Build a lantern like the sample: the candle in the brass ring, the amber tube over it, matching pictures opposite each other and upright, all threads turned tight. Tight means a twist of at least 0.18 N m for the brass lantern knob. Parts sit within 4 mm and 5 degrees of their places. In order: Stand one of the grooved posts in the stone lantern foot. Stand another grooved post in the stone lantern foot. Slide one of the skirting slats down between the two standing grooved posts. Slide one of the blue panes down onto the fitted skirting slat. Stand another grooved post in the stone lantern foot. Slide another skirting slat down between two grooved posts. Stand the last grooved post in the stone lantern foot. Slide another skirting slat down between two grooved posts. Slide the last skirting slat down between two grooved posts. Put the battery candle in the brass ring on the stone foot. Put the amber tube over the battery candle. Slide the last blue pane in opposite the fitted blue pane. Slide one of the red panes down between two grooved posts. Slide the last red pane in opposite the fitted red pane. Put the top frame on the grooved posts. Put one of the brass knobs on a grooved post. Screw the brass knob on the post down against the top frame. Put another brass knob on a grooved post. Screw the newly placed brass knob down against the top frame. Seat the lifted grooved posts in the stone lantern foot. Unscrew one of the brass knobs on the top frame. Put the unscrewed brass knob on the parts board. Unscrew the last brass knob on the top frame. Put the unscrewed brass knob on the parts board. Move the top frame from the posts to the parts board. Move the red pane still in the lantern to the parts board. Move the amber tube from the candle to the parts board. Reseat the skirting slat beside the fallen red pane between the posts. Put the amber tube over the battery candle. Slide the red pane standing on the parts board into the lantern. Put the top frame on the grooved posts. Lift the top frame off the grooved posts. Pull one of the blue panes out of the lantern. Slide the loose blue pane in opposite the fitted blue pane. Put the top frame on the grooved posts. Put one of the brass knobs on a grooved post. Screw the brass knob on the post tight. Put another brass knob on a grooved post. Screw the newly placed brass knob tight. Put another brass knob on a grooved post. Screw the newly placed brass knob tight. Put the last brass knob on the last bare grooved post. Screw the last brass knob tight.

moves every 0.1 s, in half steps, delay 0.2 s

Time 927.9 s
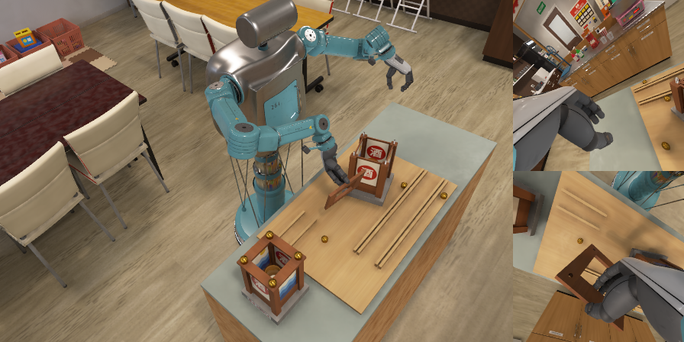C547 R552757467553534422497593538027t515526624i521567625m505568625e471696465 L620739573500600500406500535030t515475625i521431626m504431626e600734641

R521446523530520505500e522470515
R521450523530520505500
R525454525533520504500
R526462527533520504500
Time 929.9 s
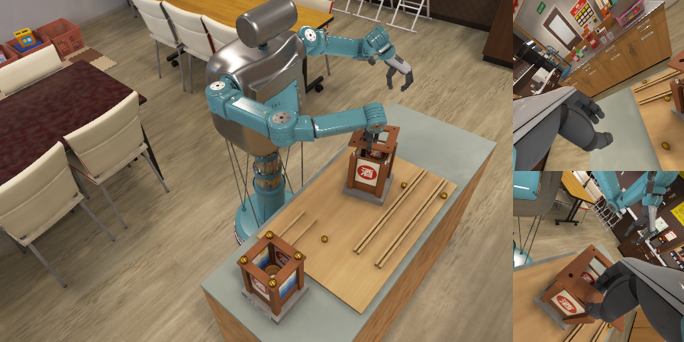C547 R580749503500600495544504590027t515526624i521567625m505568625e502705483 L620739573500600500406500535030t515475625i521431626m504431626e600734641

R501530503
R502510501501500498500
hold
hold
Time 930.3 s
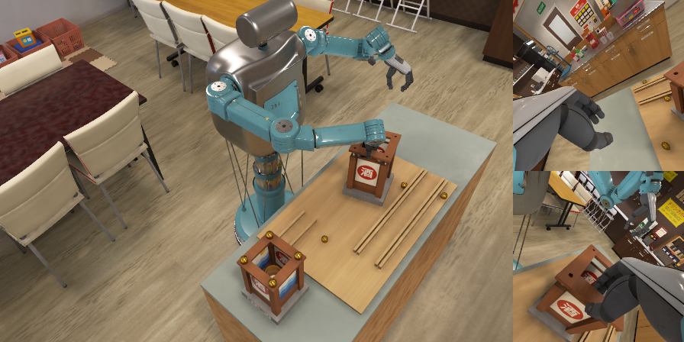C547 R581760505499600503548498587027t515526624i521567625m505568625e503712484 L620739573500600500406500535030t515475625i521431626m504431626e600734641

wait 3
R497502501
R497504501
R498508499
R498508499
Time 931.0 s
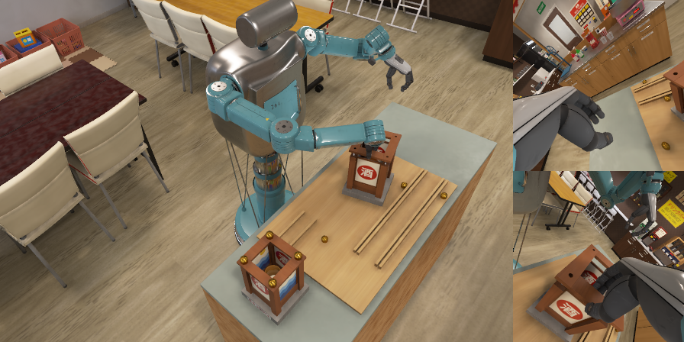C547 R581760505499600503548498588027t515526624i521567625m505568625e503712484 L620739573500600500406500535030t515475625i521431626m504431626e600734641

R500510500
R500510500
R500508500
hold
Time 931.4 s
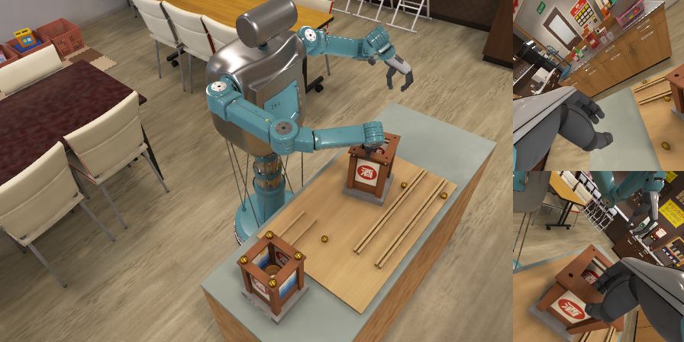C547 R581762505499600503548498588027t515526624i521567625m505568625e502714484 L620739573500600500406500535030t515475625i521431626m504431626e600734641

hold
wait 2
R500506500
R500516500e502500501
R500520500
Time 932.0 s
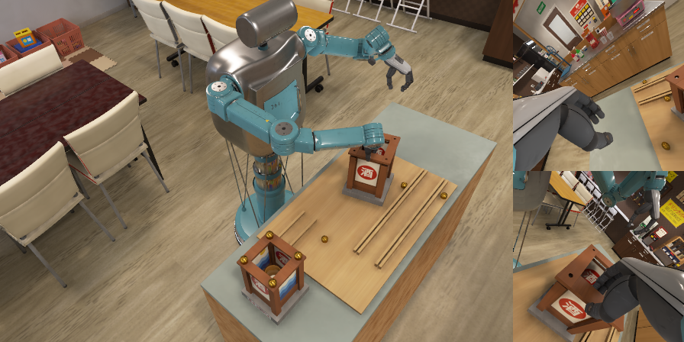C547 R581763505499600503548498588027t515526624i521567625m505568625e502714484 L620739573500600500406500535030t515475625i521431626m504431626e600734641

R500518500
hold
R500504500
hold
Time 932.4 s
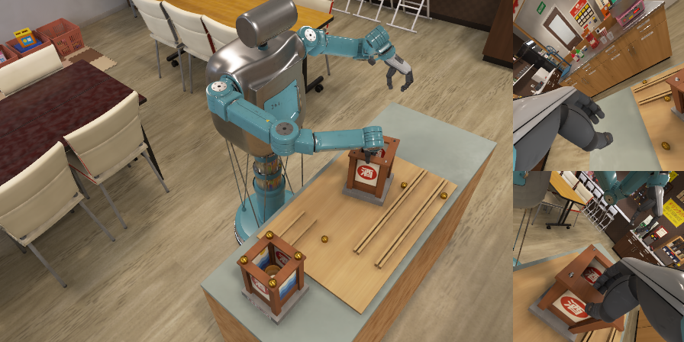C547 R581766505499600503548498588027t515526624i521567625m505568625e503715484 L620739573500600500406500535030t515475625i521431626m504431626e600734641

hold
Rt501513497i500491498m500495499
Rt501500500i500499500m500499500
Rt500499500i500501500m500501500
Rt500499500i500502500m500502500
Rt500499500i500502500m500503500
Rt500498500i500503500m500503500
Rt500492500i500508500m500507500
Rt500493500i500507500
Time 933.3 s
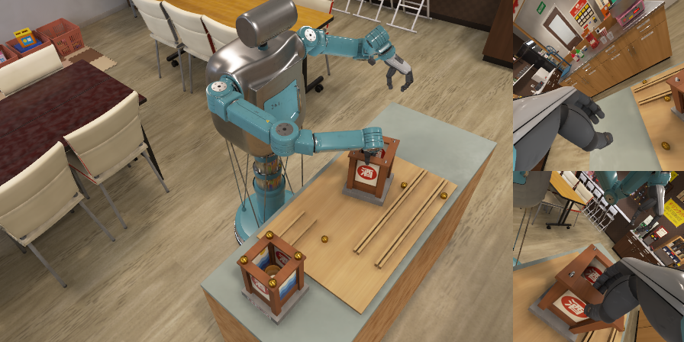C547 R581767505499600503548498588032t515523624i521569625m504570625e503715484 L620739573500600500406500535030t515475625i521431626m504431626e600734641

hold
hold
Rm500501500
hold
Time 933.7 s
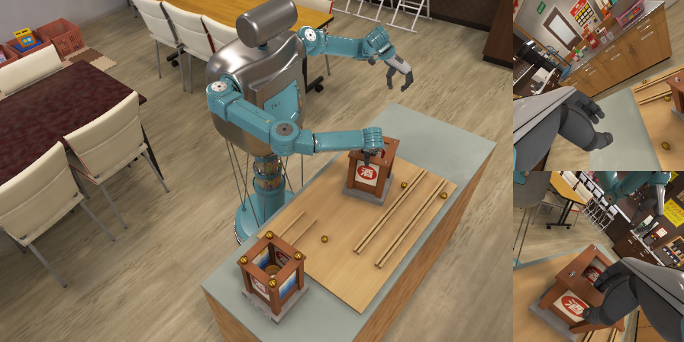C547 R581767505499600503548498588045t515517624i521577625m504577625e503715484 L620739573500600500406500535030t515475625i521431626m504431626e600734641

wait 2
Lt500501500i500498500m500499500
Lt500509502i500489502m500494501
Lt500519502i501478502m501483502
Lt500529500i502469499m502471501
Lt500525498m502475500
Lt500519496i502487497m502482498
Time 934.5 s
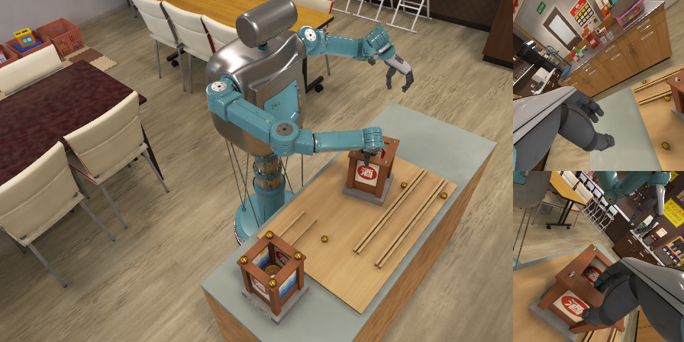C547 R581767505499600503548498588046t515516624i521577625m504577625e503715484 L620739573500600500406500535047t515484626i522420628m504424627e600734641

Li501494498m501489498
hold
hold
Lt500501500
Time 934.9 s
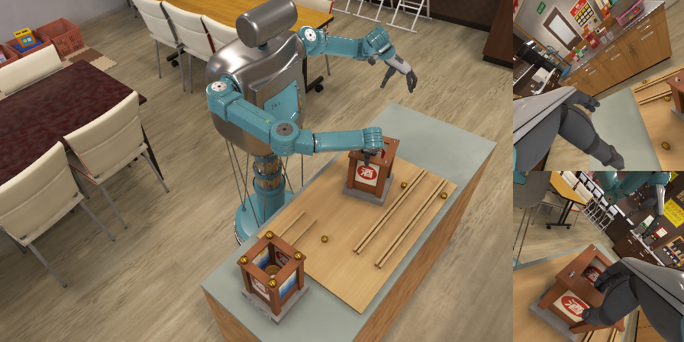C547 R581767505499600503548498588046t515516624i521577625m504577625e503715484 L620739573500600500406500535096t515510624i524398625m506397626e600734641

hold
hold
R498468499500502500500 L496532494t500491502i500504501m500504500e496498520
R491438494500506500500 L490564487500502500500t500485502i500509501m500509500e492494538
R469444481499518502500 L486584486t500485501i500511500m500512500e487500538
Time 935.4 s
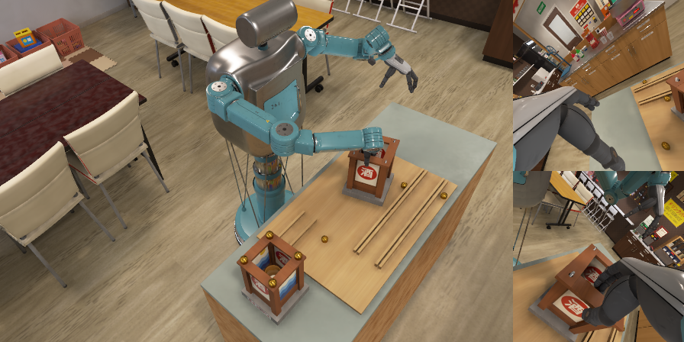C547 R581767505499600503548498588046t515516624i521577625m504577625e503715484 L620739573500600500406500535096t515512623i524396625m506394625e600734641

R447468471499530502500 L486588486t500489500m500512500e485514528
R436482462500536500500 L485590483500502500500t500491500m500512500
R434486461500538500500 L485590483t500489500i500504499m500512500
R435486464500538500500 L487590484500502500500t500489500i500510500m500512500
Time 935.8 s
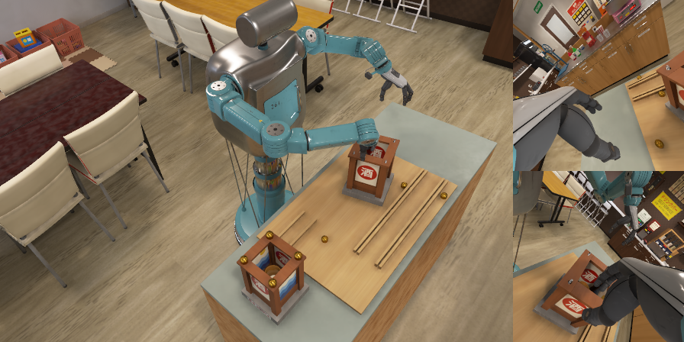C547 R575757502499600502559499581046t515516624i521577625m504577625e493709476 L617755571500600500407500536074t515496625i523409627m506406625e598735647

R434486466502538501500 L487590484t500491500i500512500m500512500
R434486466502538501500e415478471 L487590484500502500500t500498500i500511500m500505500
R435486464499538502500e416472478 L487590484t500498500i500505500m500505500e473544498
R435486464499536502500e416478484 L486590486498502499500t500498500i500505500
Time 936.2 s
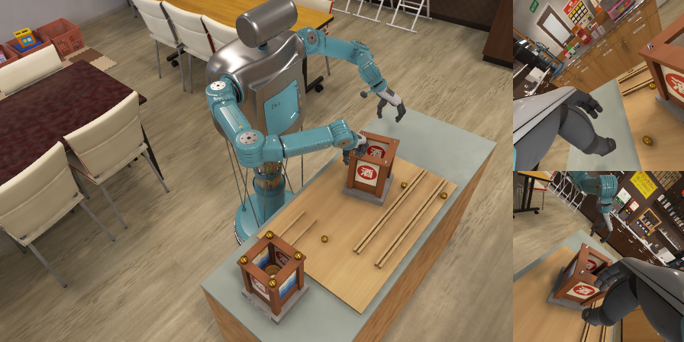C547 R561754494500600502579498561046t515516624i521577625m504577625e473706465 L614775567500600500407500537051t515485625i524417626m506421626e593743648

R435486464499536502500e420480490 L486590486t500501500i500501500m500501500
R435486464500538500500 L488584487500502500500t500495499i500504499m500503499
R437484463500538500500 L490578487500502500500t500498500i500502500m500501500
R437486463501538503500 L494570493t500494499i500503500m500503500
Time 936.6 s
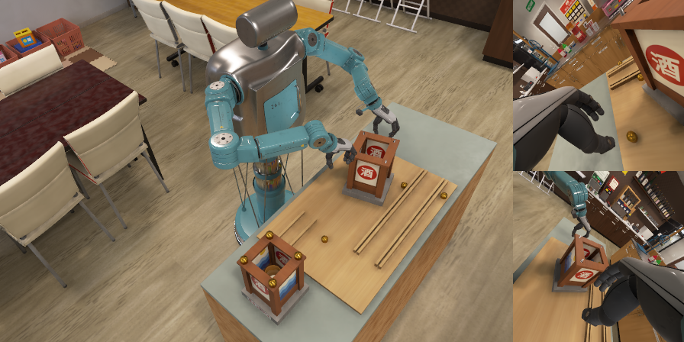C547 R547751486500600502593499537046t515516624i521577625m504577625e455701461 L612794564500600500408500538043t515483625i524424626m506425625e588751647

R435486464501538503500 L498556499t499500500i501500500m500499500
R435486464499538502500 L498534499t500501500i500499500
R435486464499538502500 Li500499500
R436486462499538502500
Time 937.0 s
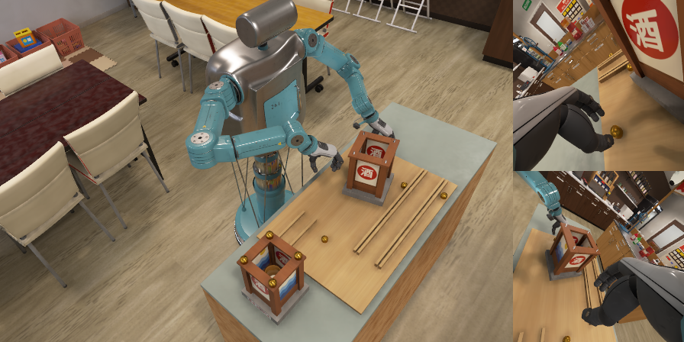C547 R533748478501600502600499509046t515516624i521577625m504577625e438700462 L610809562500600500408500539037t515479624i524427625m506427625e584757646

R436486462500538500500
R437484464500538500500
R437484464499538502500
R435486464499536502500
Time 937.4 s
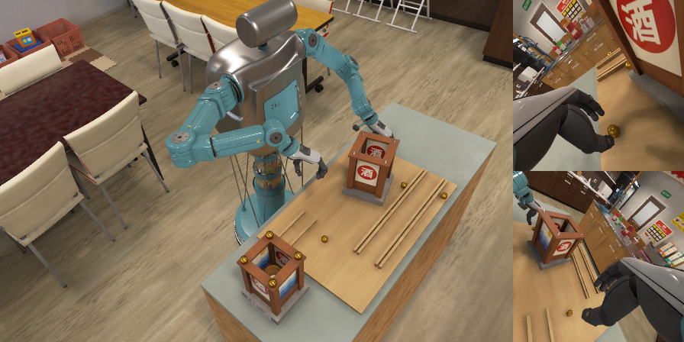C547 R519745470501600501598499481046t515516624i521577625m504577625e423700465 L610810562500600500408500539040t515481624i524426625m506425625e583758646

R436486462499536502500
R436486462499538502500
R437486464499538502500
R440486466499536502500
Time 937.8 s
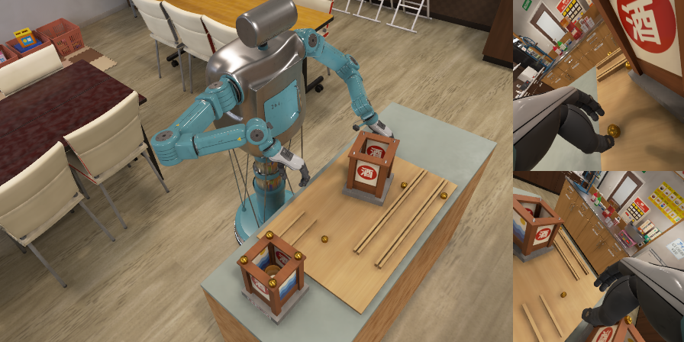C547 R506741462501600501589500455046t515516624i521577625m504577625e411702471 L610810562500600500408500539040t515481624i524426625m506425625e583758646

R445488470499532502500
R467494481499520502500
hold
R500500500500500500500
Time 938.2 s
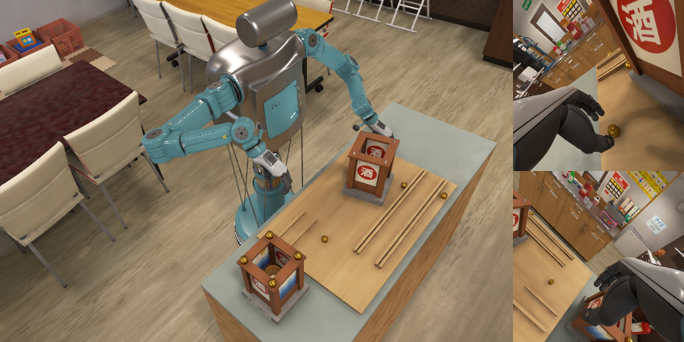C547 R493738455500600500574500433046t515516624i521577625m504577625e403704476 L610810562500600500408500539040t515481624i524426625m506425625e583758646

hold
R500500500
L500504500
L502520501
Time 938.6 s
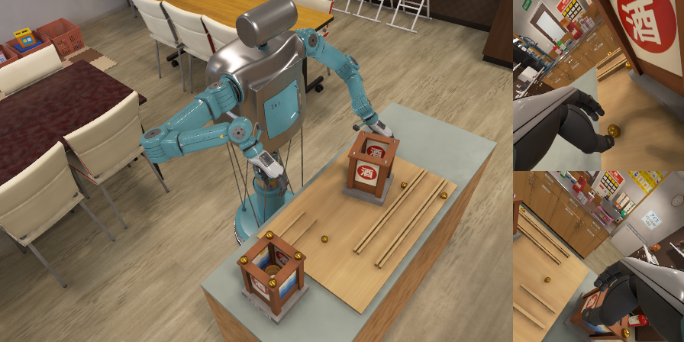C547 R491738454500600500572500431046t515516624i521577625m504577625e402705477 L610810562500600500408500539040t515481624i524426625m506425625e583758646

L500538500
L500546500
L500544500
L500528500
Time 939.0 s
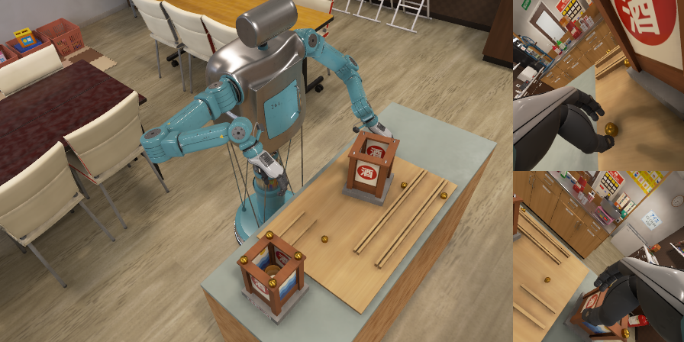C547 R491738454500600500572500431046t515516624i521577625m504577625e402705477 L610814562500600500408500539040t515481624i524426625m506425625e582759645

hold
hold
Lt500497500i500503500m500502500
Lt500494500i500505500m500505500
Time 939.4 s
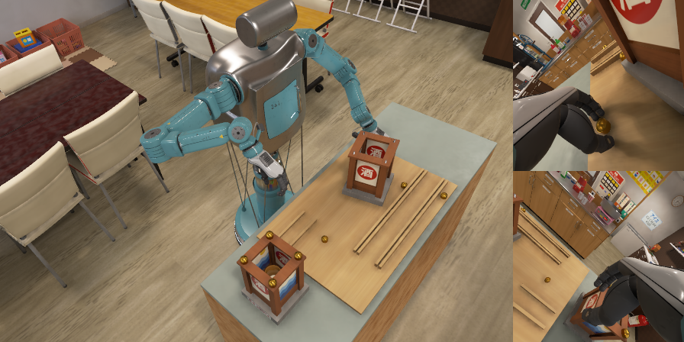C547 R491738454500600500572500431046t515516624i521577625m504577625e402705477 L610820562500600500408500539041t515481624i524426625m506425625e580761645

hold
L501502503i500505500m500504500
Lt501494500i500505500m500504500
Lt500494500i500505500m500504500
Lt500493499i500505500m500504500
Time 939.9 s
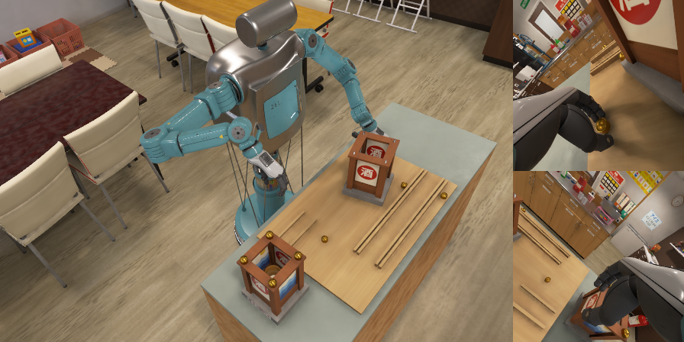C547 R491738454500600500572500431046t515516624i521577625m504577625e402705477 L610820562500600500408500539033t515479625i524431625m506430625e580761645

Lt500492499i500505500m500504500
Lt500492499i500505500m500504500
Li500506500m500504500
Lt500497500i500506500m500505500
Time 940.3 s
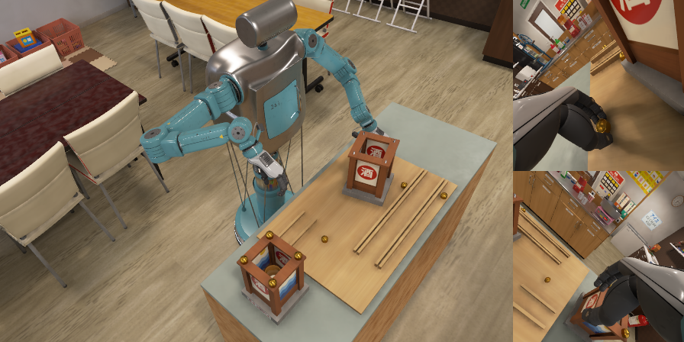C547 R491738454500600500572500431046t515516624i521577625m504577625e402705477 L610820562500600500408500539025t515475625i524437626m506435625e580761645

Li500502499m501500500
Lt501490497i499504498m500502498
Lt502482495i498507497m500505497
Lt503478493i498509497m499509496
